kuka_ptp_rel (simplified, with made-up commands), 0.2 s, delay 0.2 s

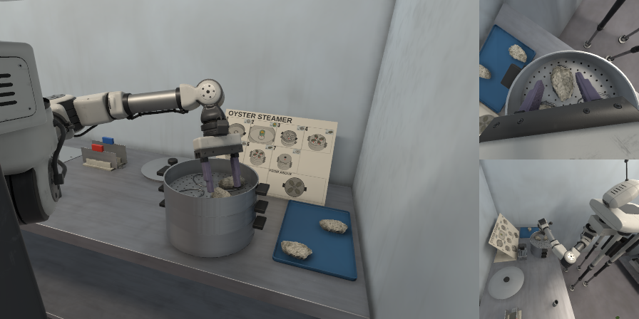R joints -43 90 79 116 64 87 59, 600 -174 172, -28 -30 -91, -73 69 0, 62. Torso joints 623. Base. Camera 21 -374 483, 89 25 -37, 29 -95 6

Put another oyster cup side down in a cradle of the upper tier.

PTP_REL {A1 8.82, A2 5.71, A3 3.82, A4 -2.53, A5 4.26, A6 -3.47, A7 -15.15}
GRIP(58.2)
